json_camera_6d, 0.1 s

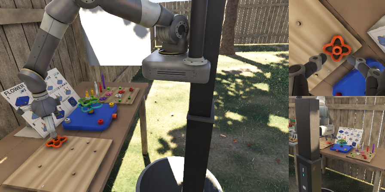R -434 163 825, 7 90 44, -49 -35 80, 51, tips 0 -38 176, 30 125 157, 0 36 178, -30 124 157. Base. Camera 559, -5 -90 -43
{"arm": {"position": [-0.434, 0.163, 0.825], "rotation": [-0.869, 0.266, -0.418, -0.491, -0.351, 0.797], "gripper": 0.051, "thumb": [0.000, -0.038, 0.176], "index": [0.030, 0.125, 0.157], "middle": [0.000, 0.036, 0.178], "ring": [-0.030, 0.124, 0.157]}, "base": [0.000, 0.000, 0.000]}

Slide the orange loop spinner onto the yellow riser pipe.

{"arm": {"position": [-0.434, 0.176, 0.833], "rotation": [-0.870, 0.254, -0.423, -0.490, -0.352, 0.798], "gripper": 0.051, "thumb": [0.000, -0.039, 0.176], "index": [0.030, 0.124, 0.157], "middle": [0.000, 0.036, 0.178], "ring": [-0.030, 0.124, 0.158]}, "base": [0.000, 0.000, 0.000]}
